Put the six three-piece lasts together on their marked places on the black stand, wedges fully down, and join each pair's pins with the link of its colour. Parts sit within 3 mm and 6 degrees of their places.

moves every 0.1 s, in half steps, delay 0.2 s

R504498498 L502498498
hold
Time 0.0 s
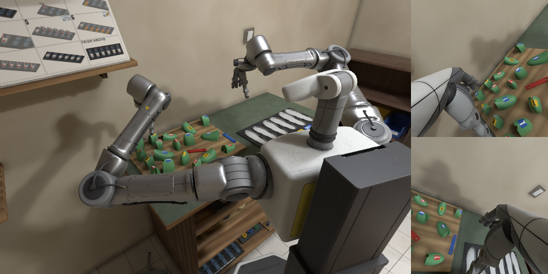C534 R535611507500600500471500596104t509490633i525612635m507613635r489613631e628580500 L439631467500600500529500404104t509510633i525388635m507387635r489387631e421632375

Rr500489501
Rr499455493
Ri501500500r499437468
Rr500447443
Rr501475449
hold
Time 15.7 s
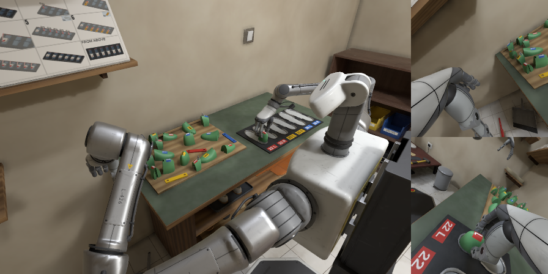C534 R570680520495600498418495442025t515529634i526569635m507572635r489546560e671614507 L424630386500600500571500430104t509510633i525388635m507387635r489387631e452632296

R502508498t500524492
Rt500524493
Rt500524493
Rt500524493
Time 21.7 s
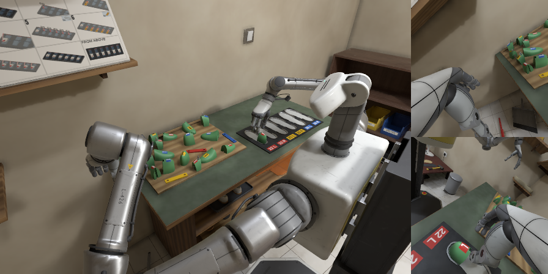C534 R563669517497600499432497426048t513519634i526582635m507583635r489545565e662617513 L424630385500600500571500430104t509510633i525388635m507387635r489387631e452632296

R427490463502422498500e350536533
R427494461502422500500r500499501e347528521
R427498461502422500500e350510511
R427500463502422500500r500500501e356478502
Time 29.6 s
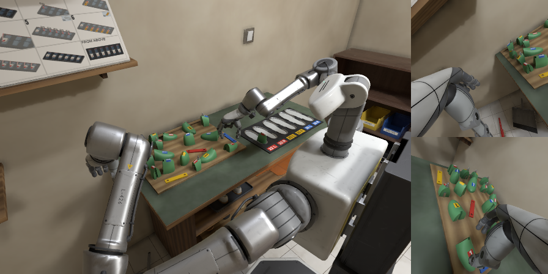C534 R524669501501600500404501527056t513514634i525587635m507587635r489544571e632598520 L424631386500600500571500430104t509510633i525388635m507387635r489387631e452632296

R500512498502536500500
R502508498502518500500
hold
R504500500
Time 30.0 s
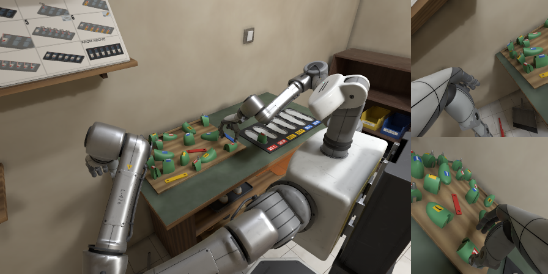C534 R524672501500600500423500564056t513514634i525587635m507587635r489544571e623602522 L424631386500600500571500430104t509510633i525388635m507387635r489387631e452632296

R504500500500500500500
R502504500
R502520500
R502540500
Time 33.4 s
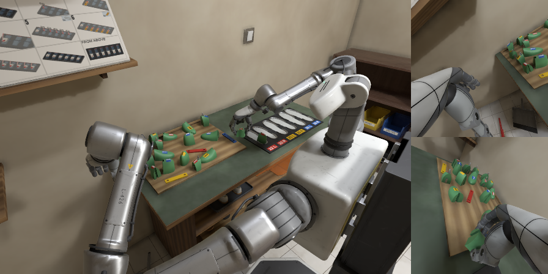C534 R541672514501600500400501507038t514525634i526578635m507579635r489545561e650593514 L424630386500600500571500430104t509510633i525388635m507387635r489387631e452632296

R555504542498442500500t502525493e510524503
R559516546498438498500t502525493
R555524542498440500500t502525493i498487497m499487496
R538530529498456500500t502525493
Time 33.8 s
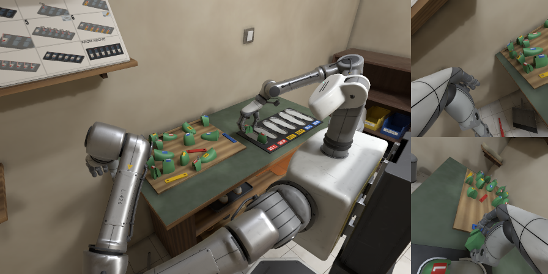C534 R552672524500600501405500468036t515526634i526578635m507578635r489547560e655593512 L424631386500600500571500429104t509510633i525388635m507387635r489387631e452632296

R521528515500476498500t502525493
R510518505t502525493
R504504500500498498500t502525493
Rt502525493
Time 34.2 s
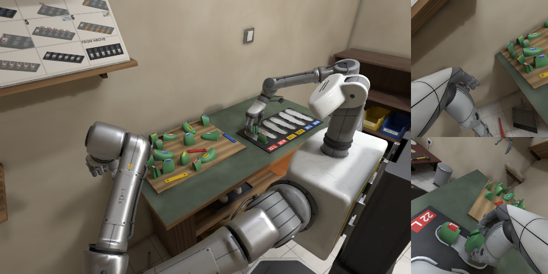C534 R560678531499600500420499440035t515526634i525578635m507577635r489547560e653598514 L424630386500600500571500430104t509510633i525388635m507387635r489387631e452632296

Rt501525493
Rt501525493
Rt501525493
Rt501525493
Rt501525493
Rt501525493
Rt501525493
Rt501525493m500488497
Rt501525493
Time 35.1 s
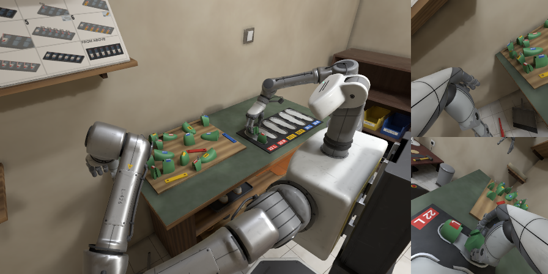C534 R561679531500600500421500439035t515526634i525578635m507577635r489547560e652598514 L424630386500600500571500430104t509510633i525388635m507387635r489387631e452632296

R500502498504500500500t501525493
R500504498510500497500t501525493
R502508496514502497500t501525493
R502512496514502497500t501525493
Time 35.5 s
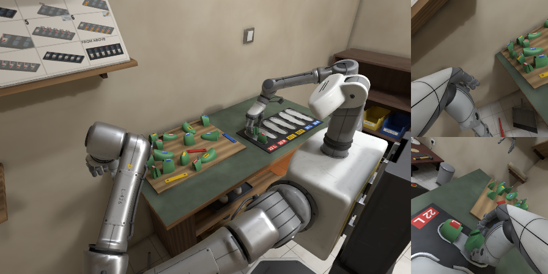C534 R561679531501600502421502439035t515526634i525578635m507577635r489547560e652598514 L424630386500600500571500430104t509510633i525388635m507387635r489387631e452632296

R500514498510500499500t500525493
R500516498t500525493
R502516498t500525493i499487497
R502514498t500525493
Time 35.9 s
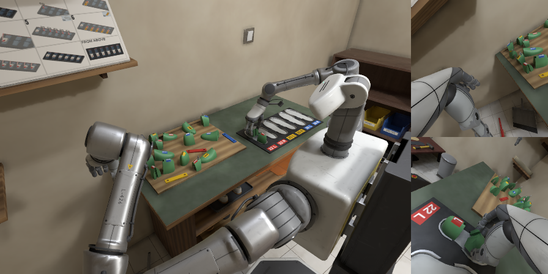C534 R560682531502599510420508440035t515526634i525578635m507577635r489547560e653598514 L424630386500600500571500430104t509510633i525388635m507387635r489387631e452632296

R502510498t500525493
R502508498t500525493
Rt500525493
Rt500525493
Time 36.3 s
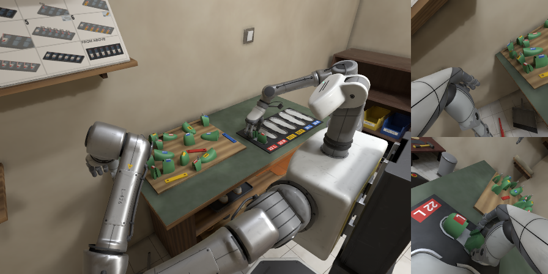C534 R561685531502599510420508440035t515526634i526577635m507577635r489547560e652599514 L424630386500600500571500430104t509510633i525388635m507387635r489387631e452632296

Rt500525493
Rt500525493
Rt500523494i499488498m499489497
R502502500t500510498i499495499m500495499
R502504500t500499500i500501500m501500500
Rm500501500
R502500500i500501500m500501500
R502486500t500500499i500501500m500501500
R500464500t500499500i500502500m500502500
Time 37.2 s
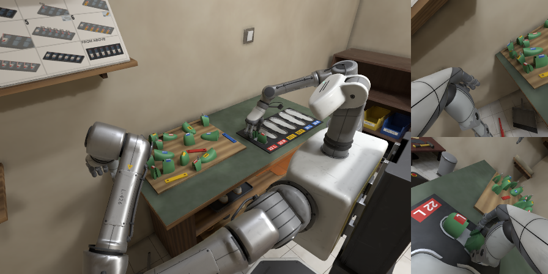C534 R560685531502599510420508440039t514523634i526579635m507579635r489547560e652599514 L424631386500600500571500430104t509510633i525388635m507387635r489387631e452632296

R487434487500492500500t499495500i500505500m500505500r500499502e494476496
R466412466500480500500i500504500m500504500r500498505
R436414442498462500500i500502500r500499506
R410434420496448498500r500499506
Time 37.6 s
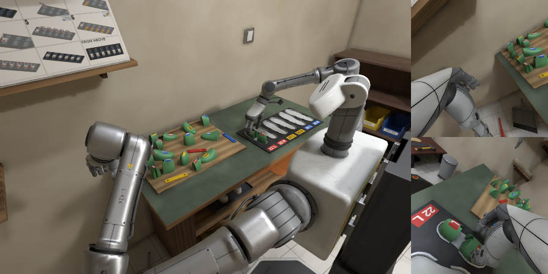C534 R559676529502599510423508437045t514521634i526582635m507582635r489546561e653597514 L424630386500600500571500430104t509510633i525388635m507387635r489387631e452632296

R393456407494438498500r500499505e374496533
R387472400494436498500r500498504e354500528
R385482398496434498500r500499503e343508519
R387490398496434498500e332518508
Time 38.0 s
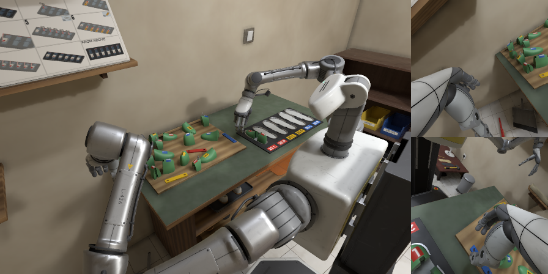C534 R540664513499600508452506413048t513519634i526583635m507583635r489545569e637594518 L424631386500600500571500430104t509510633i525388635m507387635r489387631e452632296

R387496398496434498500r500500501e327520492
R387500400496436498500e320524475
R387504400496434498500e317532457
R389508400496436498500e319532437
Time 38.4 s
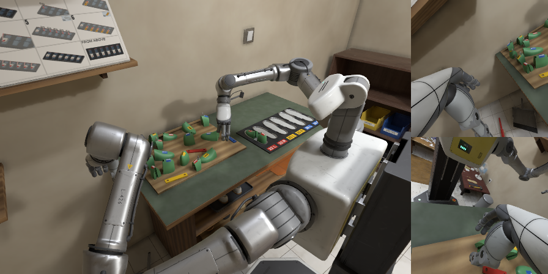C534 R515662492498600504498504400048t513519634i526583635m507583635r489544571e603596520 L424630386500600500571500430104t509510633i525388635m507387635r489387631e452632296

R395516403498440498500e330532420
R406520414500446498500e347534409
R431526437500458498500e386534420
R459528463500474500500
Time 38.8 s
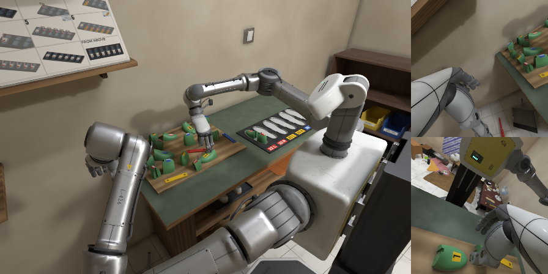C534 R492665471499600500542500409048t513519634i526583635m507583635r489544571e567602508 L424631385500600500571500430104t509510633i525388635m507387635r489387631e452632296

R485520485
R498508496
R502500500502500502500
hold
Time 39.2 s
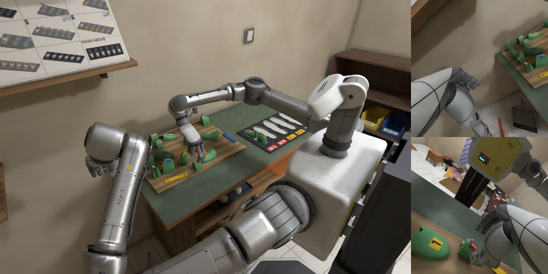C534 R484670464500600500556499417048t513519634i526583635m507583635r489544571e550608496 L424631386500600500571500430104t509510633i525388635m507387635r489387631e452632296

Ri500499500m500499500
R504514500t500501500
R504534502t500509499i499496499m499496499r500500499
R504546502t500502500i500498500m500498500r500500501
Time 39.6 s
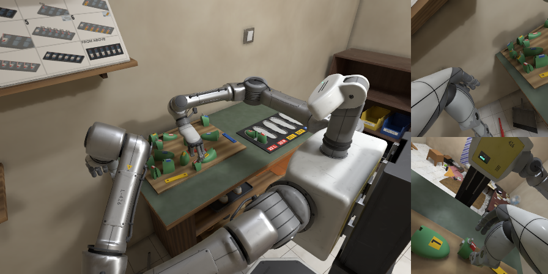C534 R484670464500600500556500417048t513519634i526583635m507583635r489544571e550608496 L424631385500600500571500430104t509510633i525388635m507387635r489387631e452632296

R502544502t500505500i500497500m500497500r500499500e492526495
R504534500t499497501i500500501m500500501r500500501e492516495
R504526498t500498500
R504516498i500501500
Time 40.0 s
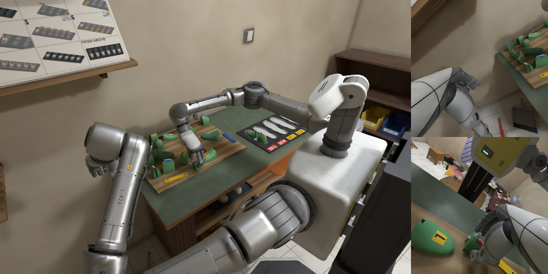C534 R484679464500600500556500417040t514523634i526580635m507580635r489543571e550612496 L424631386500600500571500430104t509510633i525388635m507387635r489387631e452632296

hold
hold
hold
hold
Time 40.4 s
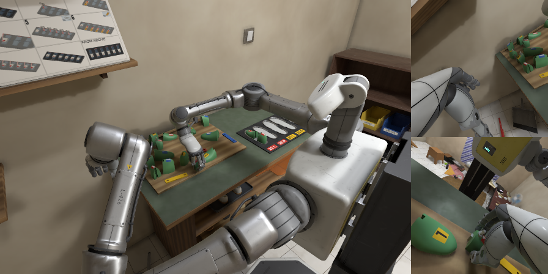C534 R484682464500600500556500417043t514521634i526581635m507580636r489544572e549614496 L424631385500600500571500430104t509510633i525388635m507387635r489387631e452632296

hold
R504498502
R504496502
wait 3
Rt500502501i500497500m500497500
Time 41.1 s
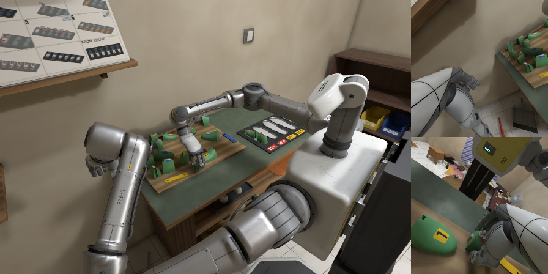C534 R484682464500600500556500417043t514521634i526581635m507580636r489544572e550614496 L424631385500600500571500430104t509510633i525388635m507387635r489387631e452632296

Rt501505501i500495500m500494500
Ri500495500
Rt501506500i500495500m500494500
Rt501506500i500495500m500494500
Rt500501500i500495500m500499500
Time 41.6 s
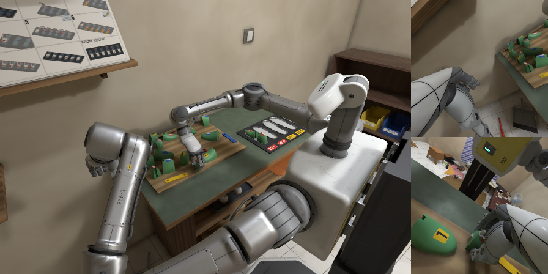C534 R484682464500600500556500417034t514525635i526576635m507575636r489544572e550614496 L424631385500600500571500430104t509510633i525388635m507387635r489387631e452632296

Rt501509498i500497499m500496498r500500499
Rt502519495i499493498m500492496r500500497
Rt503529491i498489497m499488495
Rt503527491i498488496m499487495r500500497
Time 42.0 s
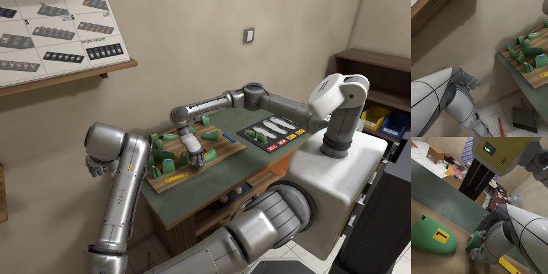C534 R484682464500600500556500417031t514526635i526574636m507573636r489544571e550614496 L424631385500600500571500430104t509510633i525388635m507387635r489387631e452632296

R504492500t503527491i498487496m499486495r500500497
R504476500t502526492i499486496r500500497
R513454507500504500500t502526492r500500497
R536434524500518500500t502526492r500501497
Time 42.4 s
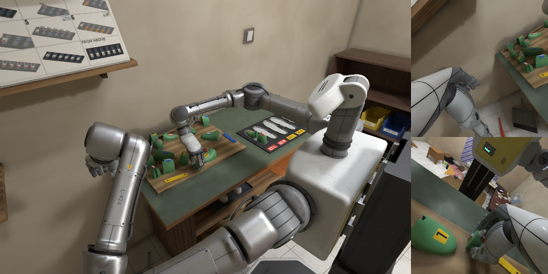C534 R484681464500600500556500417029t515528634i525574635m506573635r489544567e550614496 L424631386500600500571500430104t509510633i525388635m507387635r489387631e452632296

R565426546498534500500t502527491r500501497e583452562
R593438570498548500500t502527491r500501497e624452579
R612456582498558500500t502527491r500501497e652458582
R620474588498562500500t502527491e670470572
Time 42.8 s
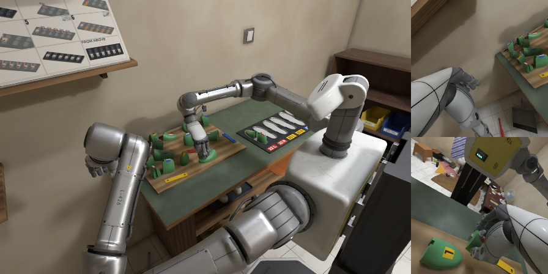C534 R492668471500600500542501409029t515528634i526573635m506573635r489545563e560606504 L424631385500600500571500429104t509510633i525388635m507387635r489387631e452632296

R622484588498564500500t502526491r500501498e672474554
R621490590498564498500t502526491r500501499e673480536
R621494590498564498500t502526491e670482518
R622498588500564498500t502526492e667486502
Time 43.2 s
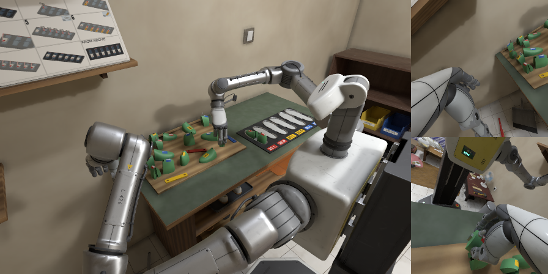C534 R517664489499600500499500400029t515528634i526573635m506573635r489546560e594598518 L424631386500600500571500429104t509510633i525388635m507387635r489387631e452632296

R622500588500564500500t502526492e665486486
R623502590500564500500t502526492e653492475
R618506586498562498500t502527492e638492464
R608510579500556498500t502527492e614496462
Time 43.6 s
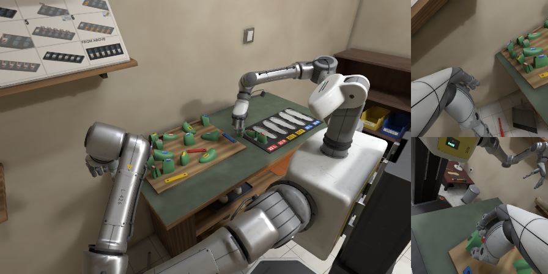C534 R541663507499600500454500411029t515528634i526573635m506573635r489546560e630595519 L424630386500600500571500429104t509510633i525388635m507387635r489387631e452632296

R587512564500546500500t502527492e590496464
R561516544502532500500t502527491
R536516524502518498500t502527491
R515510509t502527491
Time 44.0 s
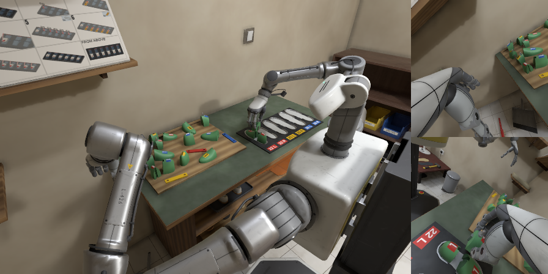C534 R562666522499600500424499435029t515528634i526573635m506573635r489546560e655593512 L424630386500600500571500430104t509510633i525388635m507387635r489387631e452632296

R502500502500502500500t502527491
Rt502527491m500487495
Rt502527491
R502498498t502527491
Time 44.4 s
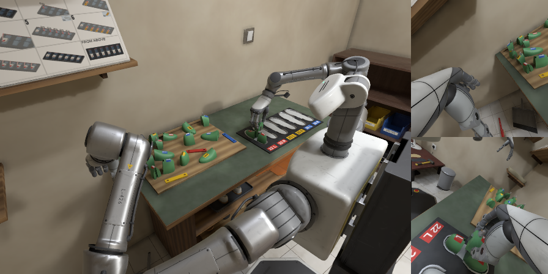C534 R565668525500600500421500439029t515528634i526573635m506573635r489546560e659594510 L424631386500600500571500430104t509510633i525388635m507387635r489387631e452632296

Rt502527492
R500500498t502527492
Rt502527491
Rt502527491
Rt502527491
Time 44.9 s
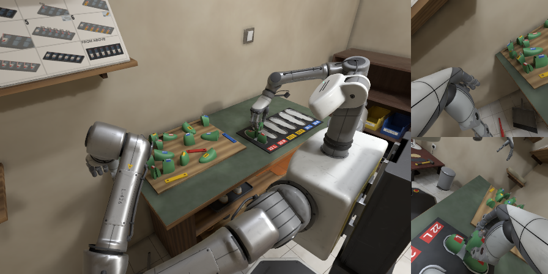C534 R565668525500600500421500439029t515528634i526573635m507573635r489546560e659594510 L424630386500600500571500430104t509510633i525388635m507387635r489387631e452632296

Rt502527491
Rt502527491
R502498498t502527491
R502500498500502502500t502527492
R504504498502504502500t502527492
R504508498t502527491
R504508498t502527491
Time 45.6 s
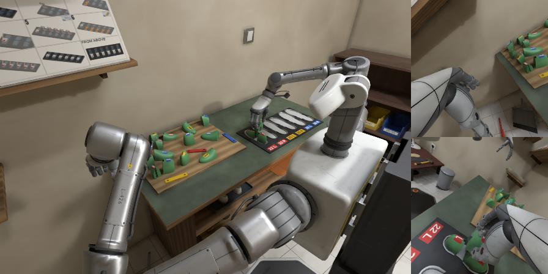C534 R565668524499600500420500440029t515528634i526573635m507573635r489546560e660594510 L424631386500600500571500430104t509510633i525388635m507387635r489387631e452632296

R502510498t502527491
R502514500500502500500t502527491
R500520500t502527491
R500524500t502527491
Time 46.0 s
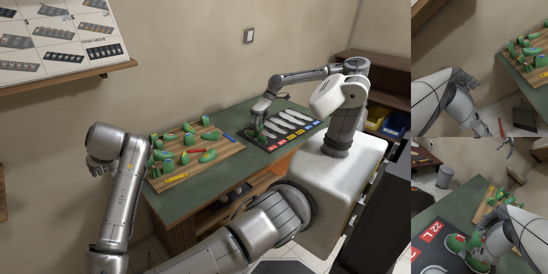C534 R565671524499600501420500440029t515528634i526573635m507573635r489546560e660594509 L424630386500600500571500430104t509510633i525388635m507387635r489387631e452632296

R500528500t502527491
R502530500t502527492
R502532500t502527492
R502528498t502527491
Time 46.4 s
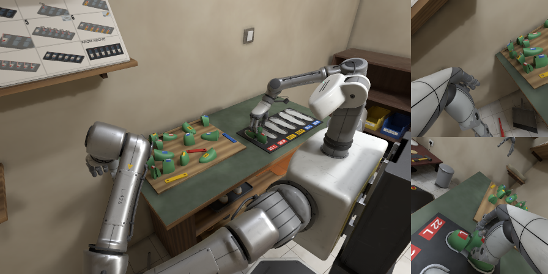C534 R565676525500600501419500441029t515528634i526573635m507573635r489546560e659596510 L424630386500600500571500430104t509510633i525388635m507387635r489387631e452632296

R502524498t502527491
R502516498t502527491
R500510500t502527491
Rt502527491
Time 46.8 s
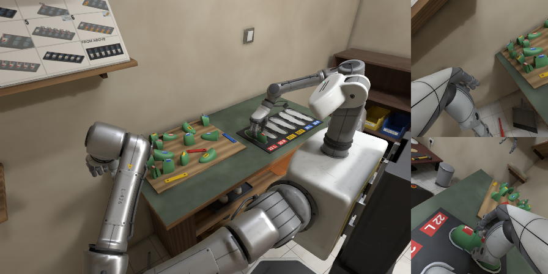C534 R565682525500600501419500441029t515528634i526573635m507573635r489546560e658598512 L424630386500600500571500430104t509510633i525388635m507387635r489387631e452632296

R502500498t502527491
R502500498t502527492
Rt502527492
Rt502527492
Rt502524493i498488497m499488496
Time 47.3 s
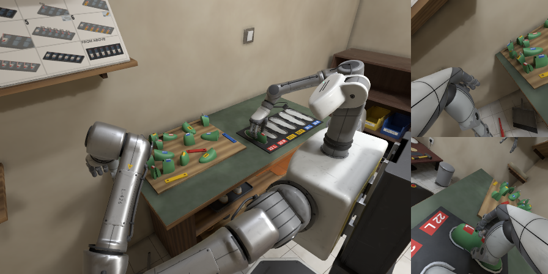C534 R565683525499600501419500441029t515527634i526573635m507573635r489546560e658598512 L424630386500600500571500430104t509510633i525388635m507387635r489387631e452632296

Rt501511498i499495499m500495499
R502502500t500500499i500501500m501500500
Rt500499500m500501500
R502500500i500501500
R502484498i500501500m500501500
R502464498t500499500i500502500m500502500
R485434489500508502500t499495500i500505500m500505500r500499502
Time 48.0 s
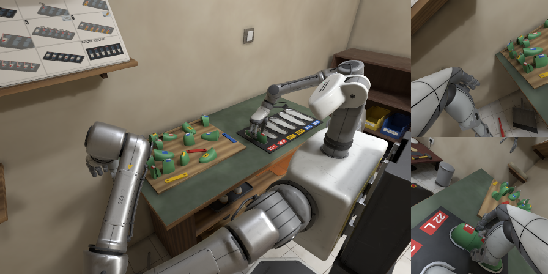C534 R565683525499600501419500441033t514525634i526575635m507575636r489546560e658598512 L424631386500600500571500430104t509510633i525388635m507387635r489387631e452632296

R460412477500518500500t499492500i500508500m500508500r500499505e497468492
R427412459500534500500i500507500m500507500r500499506
R396432443500550500500r500499506
R381454434500558500500i499501500r500499505
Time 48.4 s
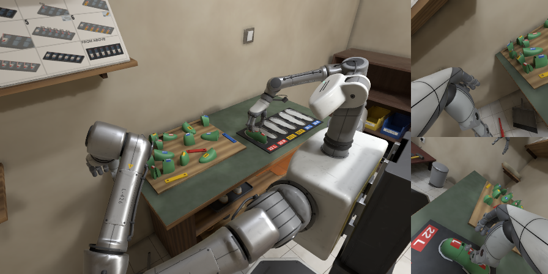C534 R559669522499600501414500448045t513520634i526581635m507581636r489545563e659594510 L424630386500600500571500430104t509510633i525388635m507387635r489387631e452632296

R379470432500558502500r500499505
R379480430500558504500r500499503
R379490428500558504500m499500500e384502532
R379494428500560504500
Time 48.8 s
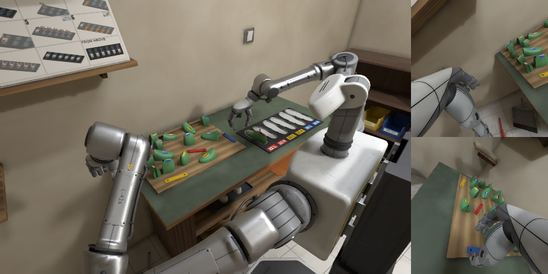C534 R535660509501600501401502486050t513518634i525584635m507584636r489544570e648590514 L424631386500600500571500430104t509510633i525388635m507387635r489387631e452632296

R373498427500562504500
R366498425500564504500
R364500425502566502500e296510482
R364500423502566502500e294498456
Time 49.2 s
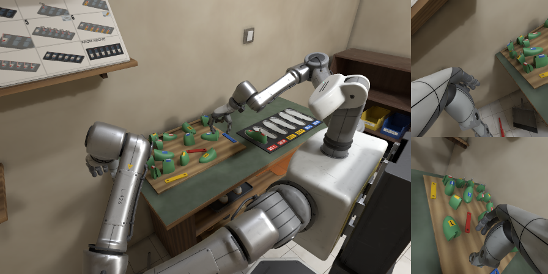C534 R509659495501600500404501529050t513518634i525584635m506584636r489543571e620591519 L424631386500600500571500430104t509510633i525388635m507387635r489387631e452632296

R366502423502564502500e299500432
R368504423502566502500e305506409
R368508425502566502500e316514389
R373514427502562502500e333522373
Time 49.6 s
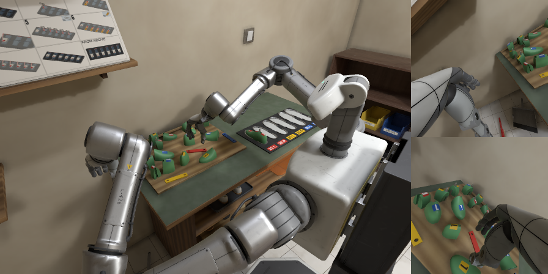C534 R481659479501600499428501569050t513518634i525584635m506584636r489543571e579591512 L424631385500600500571500430104t509510633i525388635m507387635r489387631e452632296

R383520432502556502500e356536370
R406524444502548502500e385540378
R441530464502532502500
R471526480502518502500
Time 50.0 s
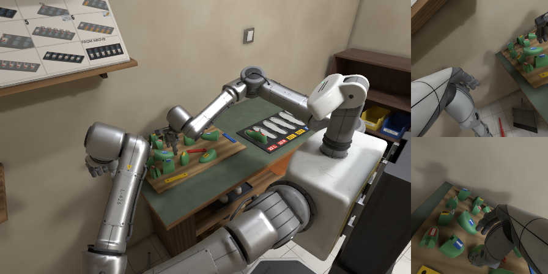C534 R455662465501600499464501593050t513518634i525584635m506584636r489543571e546595488 L424631385500600500571500430104t509510633i525388635m507387635r489387631e452632296

R491516493
hold
hold
hold
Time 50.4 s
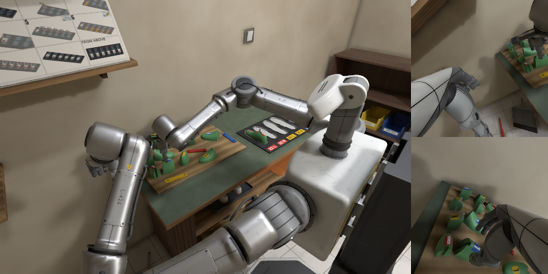C534 R449667462500600500475500597050t513518634i525584635m506584636r489543571e535600475 L424631386500600500571500430104t509510633i525388635m507387635r489387631e451631296

hold
hold
R504498502
hold
hold
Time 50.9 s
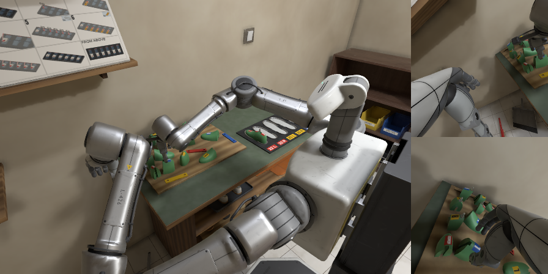C534 R449667461500600500475500597050t513518634i525584635m506584636r489543571e535600475 L424631385500600500571500430104t509510633i525388635m507387635r489387631e452632296

hold
R502524502
R502550502
R504558500
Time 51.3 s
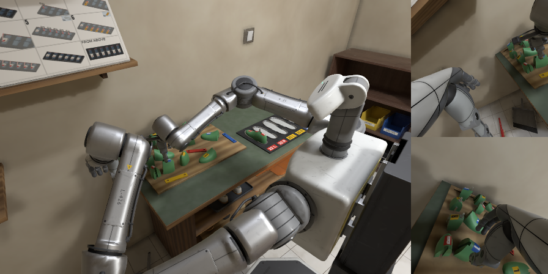C534 R449667462500600500475500597050t513518634i525584635m506584636r489543571e536600476 L424631385500600500571500430104t509510633i525388635m507387635r489387631e452632296

R504550500
R504538498
R504530500e493514492
R502514500e498506494
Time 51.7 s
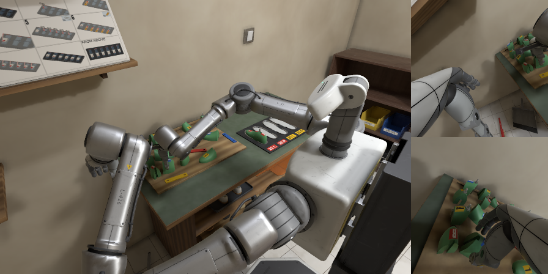C534 R449679462500600500475500597050t513518634i525584635m506584636r489543571e535607476 L424631386500600500571500430104t509510633i525388635m507387635r489387631e451632296

R502502500
hold
hold
hold
